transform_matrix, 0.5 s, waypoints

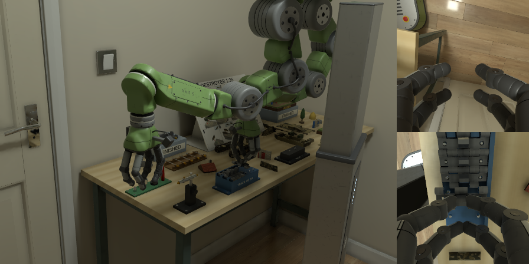R 198 43 94, 0 0 -100, 97 -26 0, 6, tips 18 -13 146, 18 10 146, -18 5 145, -18 -5 145. L 282 544 191, 0 0 -100, 10 100 0, 29, tips 18 22 146, 18 -23 147, -18 -22 146, -18 22 146. Base. Camera -281 1338 658, 43 -84 -33, -88 -47 3
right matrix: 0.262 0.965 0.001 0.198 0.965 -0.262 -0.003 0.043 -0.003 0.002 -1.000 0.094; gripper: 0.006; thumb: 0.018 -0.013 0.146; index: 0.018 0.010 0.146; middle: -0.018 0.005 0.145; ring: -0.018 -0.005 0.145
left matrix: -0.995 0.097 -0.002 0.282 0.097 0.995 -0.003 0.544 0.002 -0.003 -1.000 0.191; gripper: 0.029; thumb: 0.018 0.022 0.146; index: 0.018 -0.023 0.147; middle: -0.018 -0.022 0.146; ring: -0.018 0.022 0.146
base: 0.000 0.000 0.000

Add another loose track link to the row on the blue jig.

right matrix: 0.270 0.963 0.003 0.201 0.963 -0.270 0.005 0.043 0.005 0.001 -1.000 0.082; gripper: 0.000; thumb: 0.018 0.004 0.139; index: 0.018 -0.014 0.134; middle: -0.018 -0.016 0.134; ring: -0.018 0.016 0.134
left matrix: -0.995 0.097 -0.003 0.282 0.097 0.995 -0.003 0.544 0.002 -0.003 -1.000 0.191; thumb: 0.018 0.021 0.146; index: 0.018 -0.022 0.147
